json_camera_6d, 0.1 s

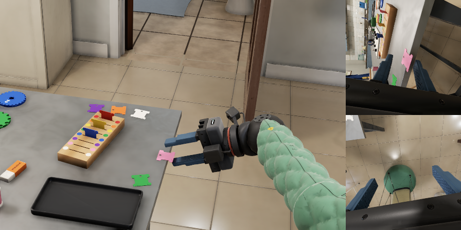R 143 -349 1425, -4 84 54, 6 -54 84, 110. L 4 82 1271, -93 19 33, 33 83 45, 42. Camera 772, 5 -84 -54
{"right": {"position": [0.143, -0.349, 1.425], "rotation": [-0.997, -0.067, 0.024, 0.056, -0.540, 0.840], "gripper": 0.110}, "left": {"position": [0.004, 0.082, 1.271], "rotation": [0.185, -0.525, 0.831, 0.327, 0.830, 0.451], "gripper": 0.042}}

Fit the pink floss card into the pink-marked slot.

{"right": {"position": [0.143, -0.349, 1.425], "rotation": [-0.997, -0.068, 0.023, 0.056, -0.540, 0.840], "gripper": 0.110}, "left": {"position": [0.000, 0.081, 1.271], "rotation": [0.185, -0.525, 0.831, 0.328, 0.830, 0.451], "gripper": 0.042}}
